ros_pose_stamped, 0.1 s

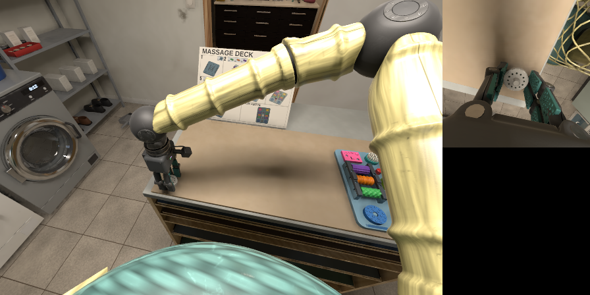R 386 300 33, 0 0 -100, -99 -16 0, 45. Camera 126 27 541, 65 23 -73, 34 -94 0
pose: {position: {x: 0.3859, y: 0.3001, z: 0.0326}, orientation: {x: -0.761, y: 0.649, z: 0.000, w: 0.001}}
gripper: {position: 0.0447}

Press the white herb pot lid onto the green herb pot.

pose: {position: {x: 0.3859, y: 0.2974, z: 0.0547}, orientation: {x: -0.761, y: 0.649, z: -0.001, w: 0.001}}
gripper: {position: 0.0348}
